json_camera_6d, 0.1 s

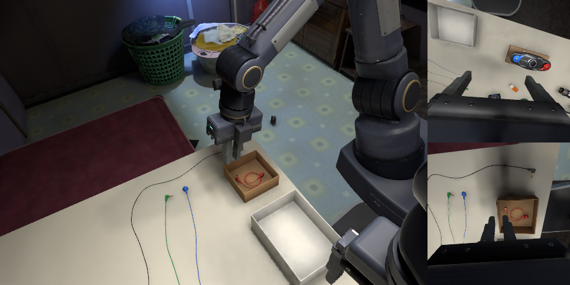R 42 32 690, -2 75 67, 88 -30 37, 15. L 178 186 312, 11 68 72, 59 54 -60, 110. Camera 1421, -11 -68 -72
{"right": {"position": [0.042, 0.032, 0.690], "rotation": [-0.471, -0.596, 0.650, 0.882, -0.299, 0.365], "gripper": 0.015}, "left": {"position": [0.178, 0.186, 0.312], "rotation": [0.803, -0.491, 0.339, 0.586, 0.542, -0.603], "gripper": 0.110}}

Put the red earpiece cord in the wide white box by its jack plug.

{"right": {"position": [0.051, 0.049, 0.706], "rotation": [-0.582, -0.540, 0.609, 0.813, -0.361, 0.457], "gripper": 0.015}, "left": {"position": [0.178, 0.186, 0.312], "rotation": [0.803, -0.490, 0.340, 0.586, 0.542, -0.602], "gripper": 0.110}}
